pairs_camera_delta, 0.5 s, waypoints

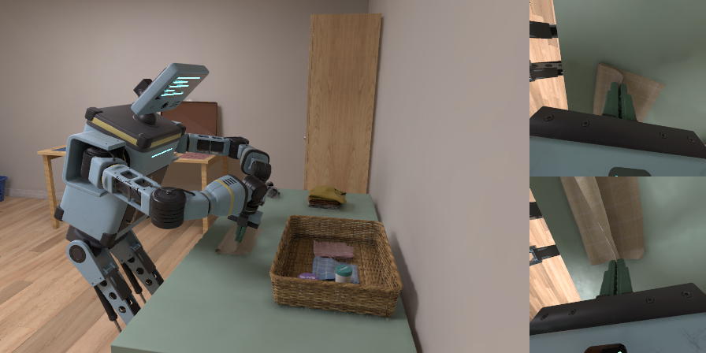R -92 220 1368, -26 87 41, 94 33 -9, 2. L -80 168 1601, -30 93 21, 93 33 -12, 2. Base. Camera 622, 1 -97 -25

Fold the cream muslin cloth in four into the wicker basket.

R: position x=+21 y=+29 z=+3 rotation rx=+0.7 ry=-1.3 rz=+3.2 grip=-2 | L: position x=+19 y=+21 z=+2 rotation rx=+0.6 ry=-0.4 rz=+3.4 grip=-2
